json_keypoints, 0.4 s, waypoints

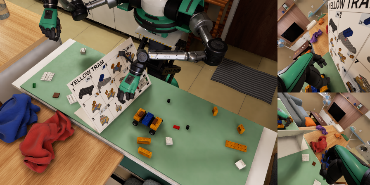R 580 -242 332, 0 1 -100, 90 43 0, 0, tips 17 37 106, 19 57 108, 6 43 74, -10 40 66, -21 39 59. L 578 139 145, 0 -1 -100, -100 6 0, 39, tips 15 -20 125, 24 -74 126, 6 -74 126, -10 -40 66, -21 -39 59. Base. Camera 1111 545 1017, -53 -33 -78, -53 85 0
{"right": {"points": [580.6, -242.4, 451.8, 571.3, -245.9, 331.8, 589.4, -237.3, 331.9], "thumb": [17.3, 37.2, 106.2], "index": [18.6, 57.2, 108.0], "middle": [6.4, 43.4, 74.3], "ring": [-10.3, 39.8, 65.7], "little": [-21.4, 39.4, 59.5]}, "left": {"points": [577.8, 139.8, 265.4, 548.7, 140.5, 145.3, 608.0, 137.0, 145.5], "thumb": [15.0, -19.5, 124.7], "index": [24.0, -73.8, 125.6], "middle": [6.1, -73.9, 125.5], "ring": [-9.7, -40.2, 65.8], "little": [-21.4, -39.4, 59.5]}, "base": [0.0, 0.0, 0.000]}

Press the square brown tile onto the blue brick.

{"right": {"points": [607.6, -246.1, 388.8, 587.8, -254.6, 268.8, 626.6, -236.1, 268.8], "thumb": [16.1, 20.0, 106.5], "index": [16.0, 74.1, 107.9], "middle": [6.4, 43.4, 74.1], "ring": [-10.4, 39.8, 65.9], "little": [-21.2, 39.4, 59.2]}, "left": {"points": [578.1, 138.4, 265.1, 549.1, 139.1, 145.0, 608.0, 135.7, 145.2], "thumb": [15.0, -20.2, 123.9], "index": [24.2, -74.2, 125.1], "middle": [6.1, -73.9, 124.8], "ring": [-9.8, -40.7, 65.0], "little": [-21.3, -39.4, 59.6]}, "base": [0.2, -0.7, 0.000]}
